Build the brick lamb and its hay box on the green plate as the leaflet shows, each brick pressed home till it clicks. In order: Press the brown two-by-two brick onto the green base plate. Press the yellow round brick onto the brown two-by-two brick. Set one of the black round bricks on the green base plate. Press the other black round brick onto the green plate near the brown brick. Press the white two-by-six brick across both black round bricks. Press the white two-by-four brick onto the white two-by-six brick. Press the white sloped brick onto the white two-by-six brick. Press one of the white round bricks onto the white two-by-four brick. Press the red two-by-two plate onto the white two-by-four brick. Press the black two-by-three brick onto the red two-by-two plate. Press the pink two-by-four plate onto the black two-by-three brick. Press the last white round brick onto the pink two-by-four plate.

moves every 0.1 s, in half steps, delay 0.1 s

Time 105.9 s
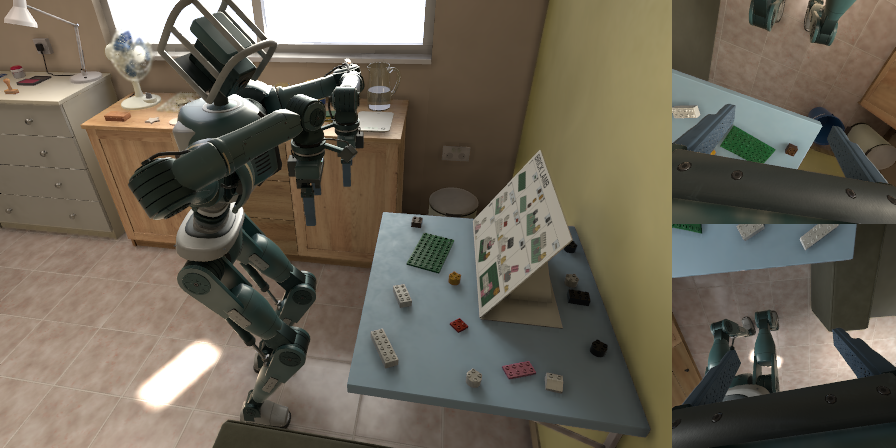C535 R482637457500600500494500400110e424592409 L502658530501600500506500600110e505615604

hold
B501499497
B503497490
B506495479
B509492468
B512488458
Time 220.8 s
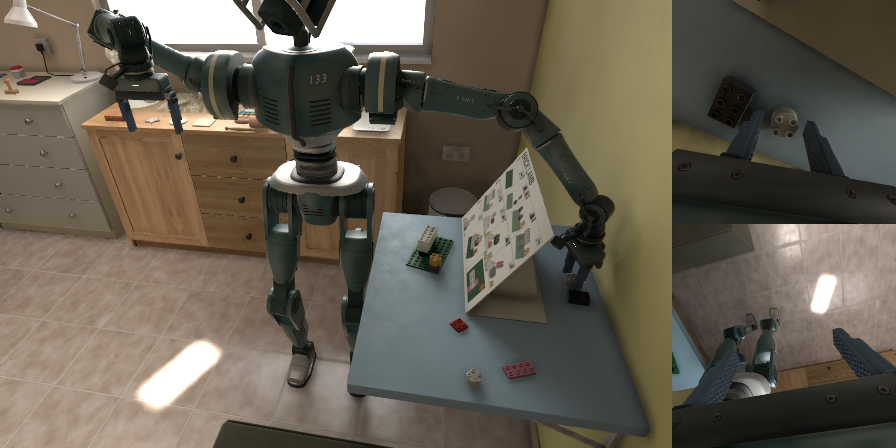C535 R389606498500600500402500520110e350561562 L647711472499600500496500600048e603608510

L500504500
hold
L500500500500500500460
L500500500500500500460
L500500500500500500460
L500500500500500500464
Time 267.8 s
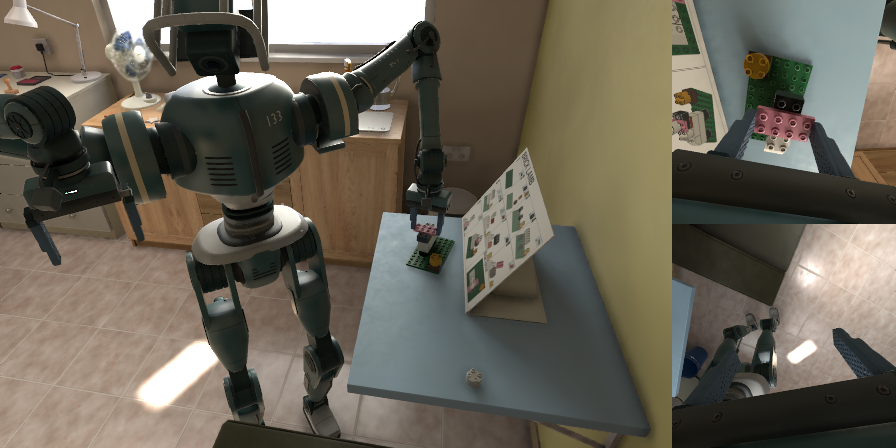C535 R403606387501600500410500456110e334561414 L555692506501600500412501547062e550575549

L500502498
hold
hold
hold
L500502498500500500517
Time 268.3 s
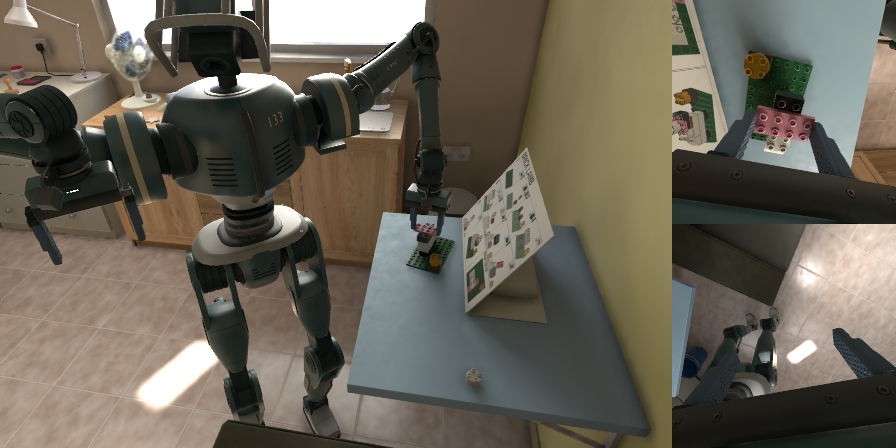C535 R403606387500600500410500456110e334562414 L555692506501600500412501547062e549576550

hold
hold
hold
hold
hold
L500492500
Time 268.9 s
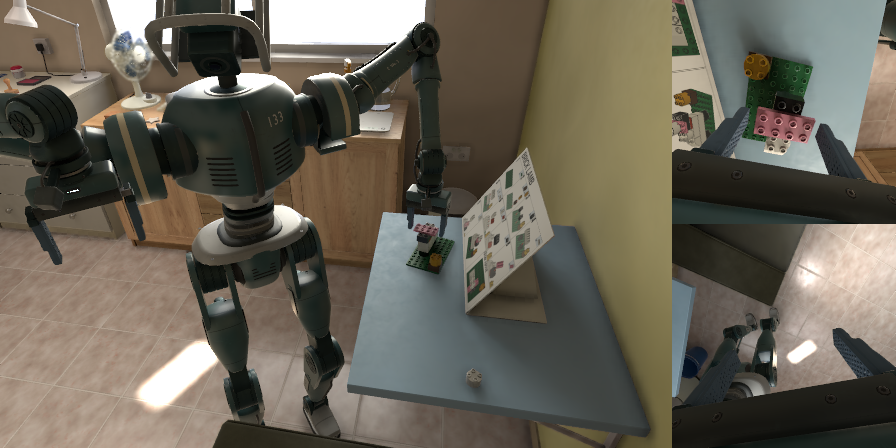C535 R404606387500600500410500456110e334562414 L555692506501600500412501547079e549576550

L500474500
L502458486500504500468
L503448458500508500500
L506454428500510500500
L508472404500510500500
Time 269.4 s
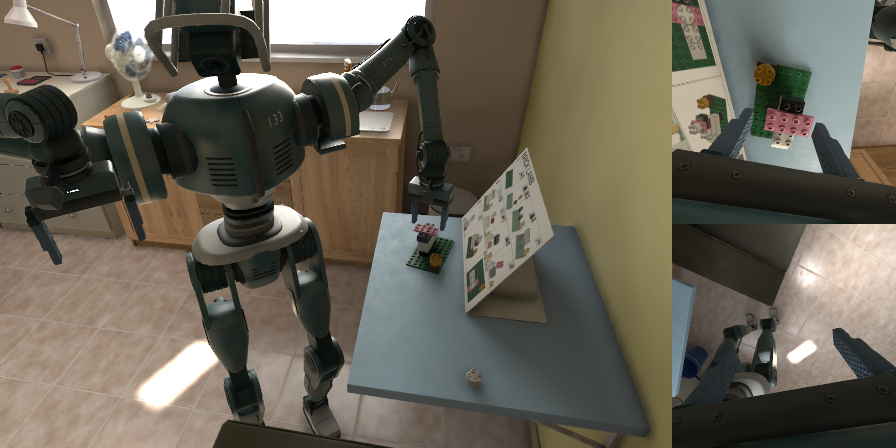C535 R403606387500600500410500456110e334562414 L556683500501600500413501550065e546572551

L510492390500510502500
L510502386500508502500
L510506386500508500500
L510506386500508498500
L510508388498510500500
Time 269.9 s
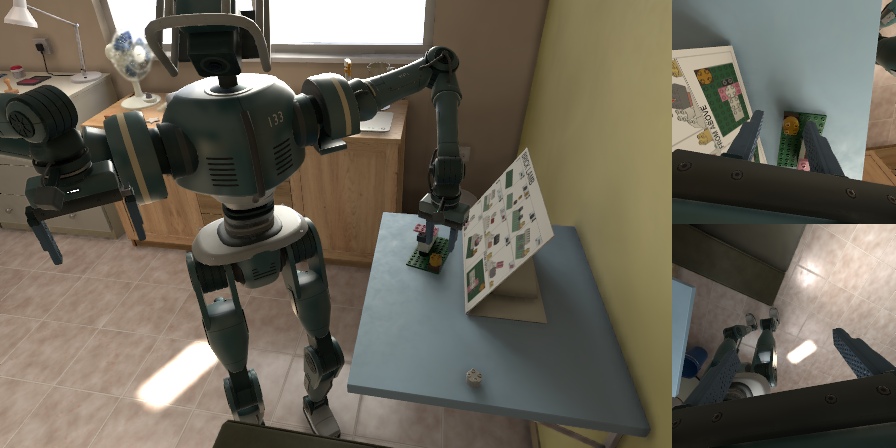C535 R404606387500600500410500456110e334562414 L558681472500600500418500557047e560588540

L510508386498510500500
L510508386500510500500
L510508386500510500500e522570402
L510508386498510500500e514558400
L510508388498508500500e506550396
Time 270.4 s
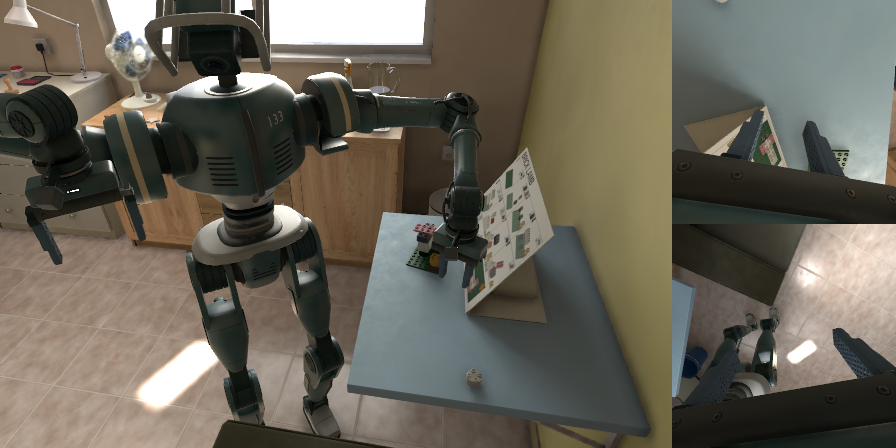C535 R404606387500600500410500456110e334561414 L561683442500600500423500564047e570610517

L510508388500508500500e500544398
L510510386500510500500
L510518388498510498500
L508530392498508498500
L508546406500508500500
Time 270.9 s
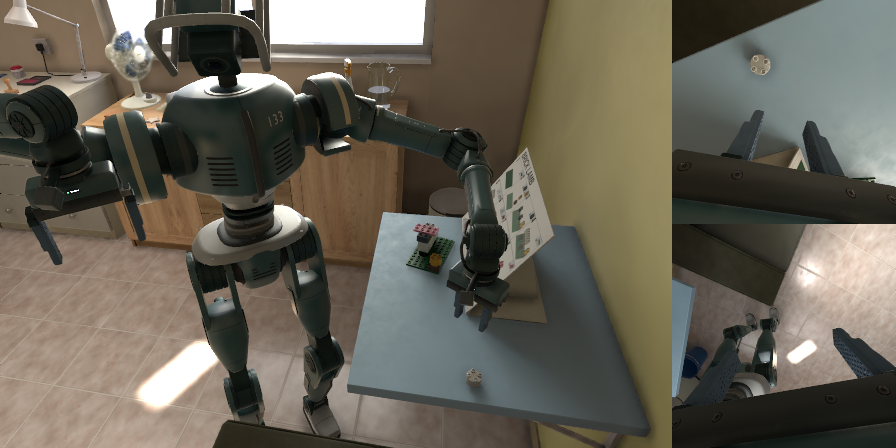C535 R404606387500600500410500456110e334561414 L563687412500600500429500570047e569621490

L508564428500508500500
L505566454498506500500
L502556480498504500500
L502536496
hold
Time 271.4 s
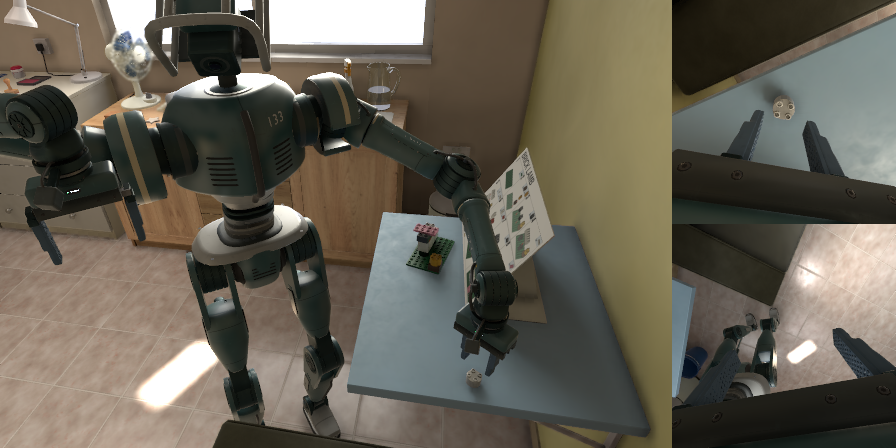C535 R404606387500600500410500456110e334561414 L564701398499600501432499574047e562629472

hold
hold
L500514500
L500528500
L498540500
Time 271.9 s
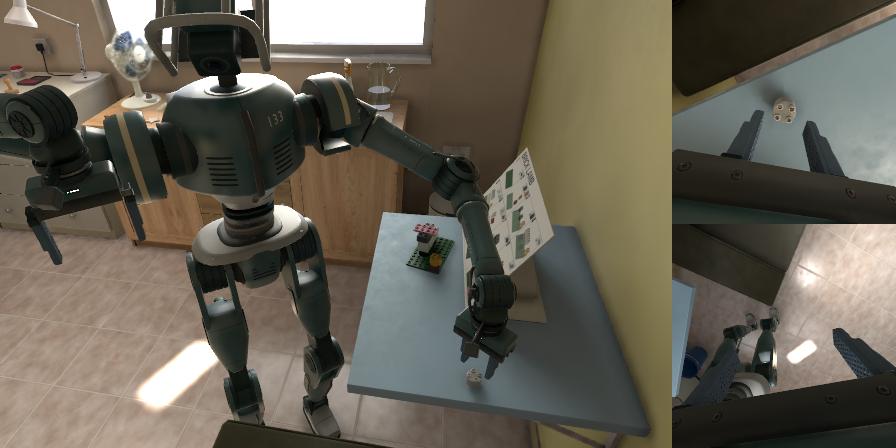C535 R404606387500600500410500456110e334561414 L564703398500600500432500574047e561630472

L500544500
L500536500
L500524500
L500512500
hold
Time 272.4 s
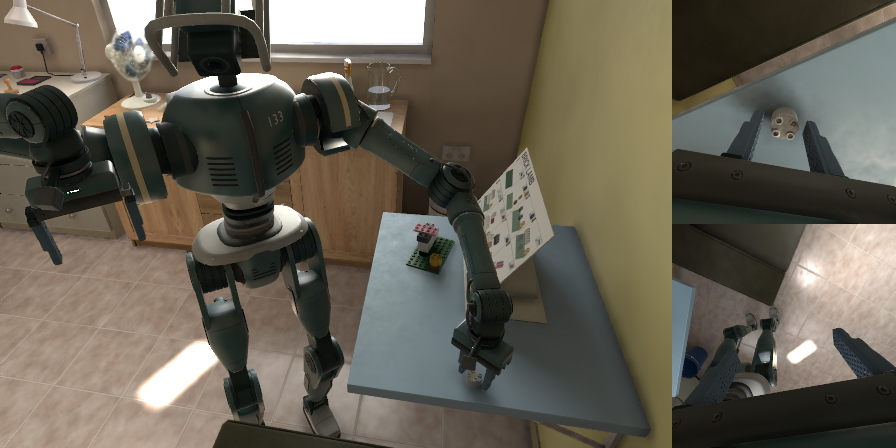C535 R404606387500600500410500456110e334561414 L564712398500600500432500574047e558633470

L500500500
L500500500500500500460
L500500500500500500460
L500500500500500500460
hold
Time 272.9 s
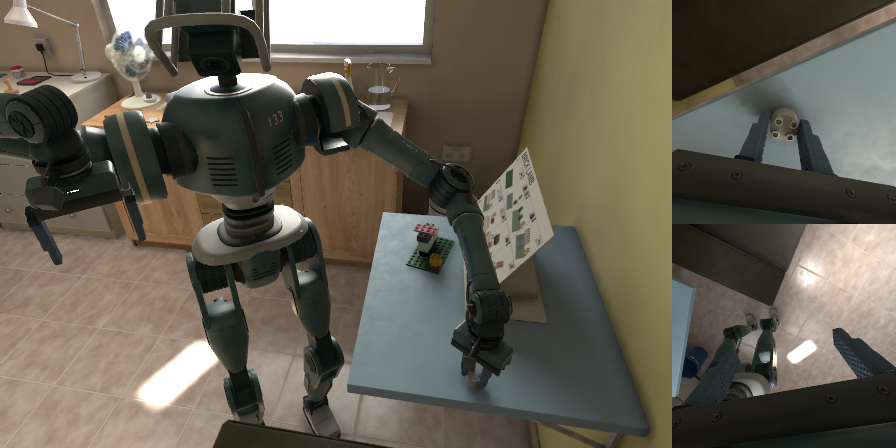C535 R404606387500600500410500456110e334561414 L564712398500600500432500574031e558634470

hold
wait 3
L500484500
L500466502500498500500
L500436510
L500416522500496500500
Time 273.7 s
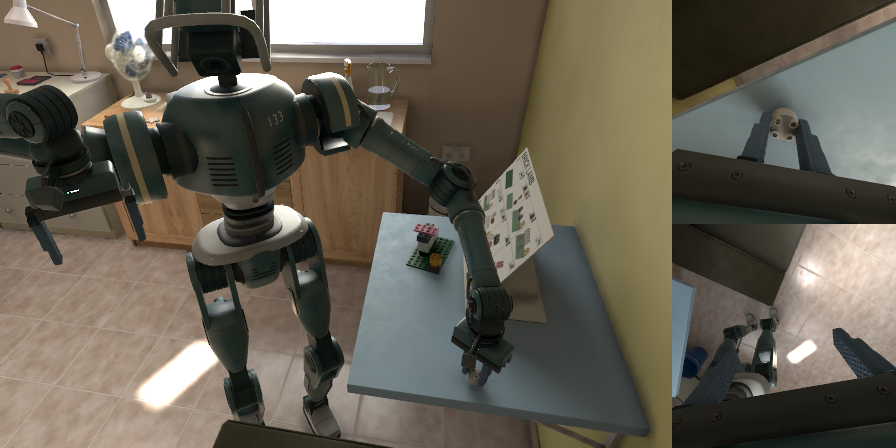C535 R404606387500600500410500456110e334561414 L564709398500600500432500573029e559632471

L497410544500494500500
L495422566500492500500
L494440586502492500500
L492458598502492500500
L490474604502492502500
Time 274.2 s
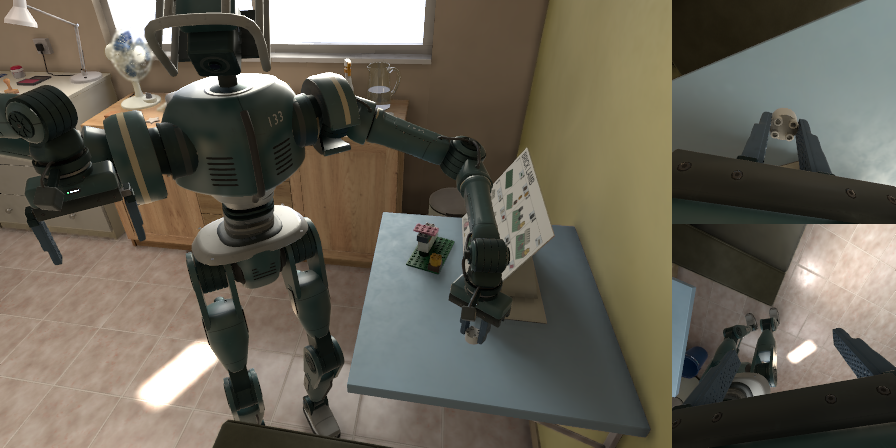C535 R404606387500600500410500456110e334561414 L563689411500600499428501570029e568623486

L490482606502492502500
L492486608502492500500
L490486608500492500500
L490486608500492502500
L490486606500492502500
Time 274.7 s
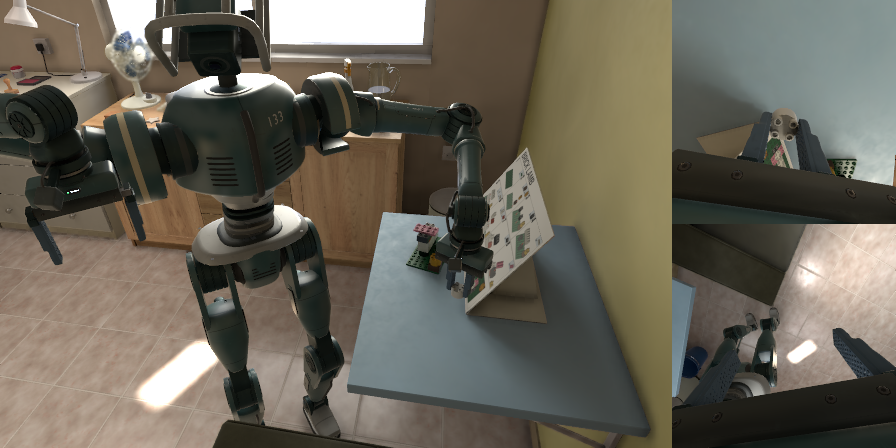C535 R404606387500600500410500456110e334561414 L561684439500600500423501564029e570612513

L490488606502492500500
L492488606502492500500
L492486606500492500500
L490486608500492502500
L490488608502492502500e442422571
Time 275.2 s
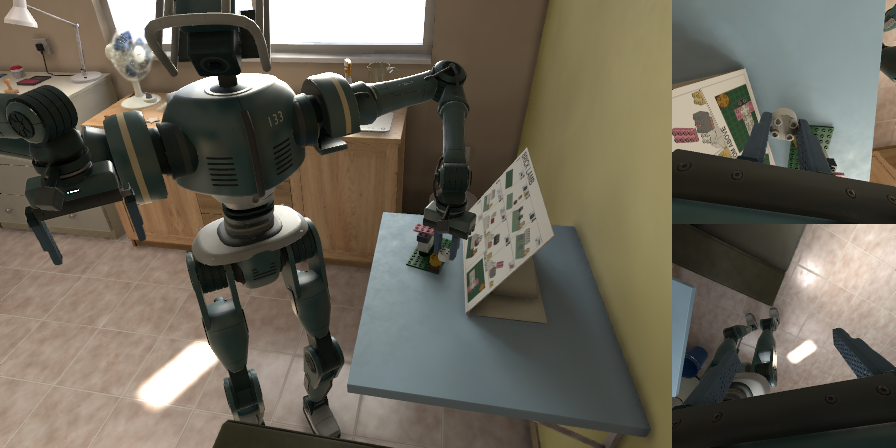C535 R404606387500600500410500456110e334561414 L559680467500600500419500558029e563593536

L492488606502492500500e437424563
L492492604500490500500e431426555
L492500604500490500500
L492516592500492500500
L494528576500492500500
